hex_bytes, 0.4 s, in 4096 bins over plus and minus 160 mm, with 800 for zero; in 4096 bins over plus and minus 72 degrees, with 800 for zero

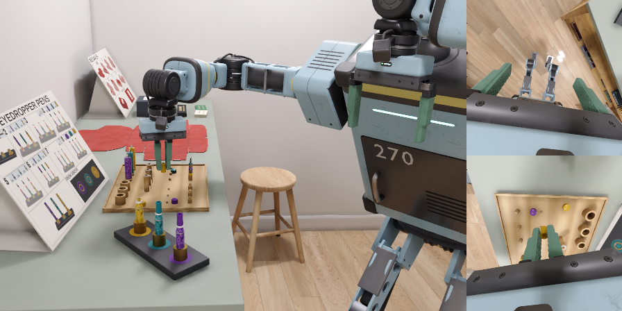R -170 413 1132, -1 100 0, -94 -1 -34, 12. L 259 200 757, 0 100 0, -71 0 71, 110. Base. Camera 526, 1 32 95, 100 -2 0

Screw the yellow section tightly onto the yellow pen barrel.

A819827478087FC39BEC7800800800800800800000800800800
